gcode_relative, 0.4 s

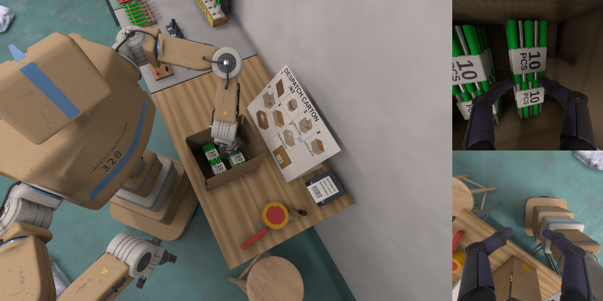R 308 -253 237, -9 0 -100, -100 0 9, 49, tips 0 -33 146, 0 32 147. L 405 213 79, 15 16 -98, 67 71 22, 40, tips 0 29 145, 0 -28 146. Base. Camera 473 -176 1133, -9 34 -94, 93 35 4

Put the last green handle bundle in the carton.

T1 G91 G1 X0.0 Y0.0 Z0.0 A0.0 B0.0 C0.0 S103.8
T1 M100 (thumb) 0.0 -28.3 0.1
T1 M100 (index) 0.0 28.6 0.0
T2 G91 G1 X0.2 Y-0.5 Z-0.8 A0.0 B0.0 C0.0 S44.8
T2 M100 (thumb) 0.0 20.3 5.1
T2 M100 (index) 0.0 -27.9 8.1
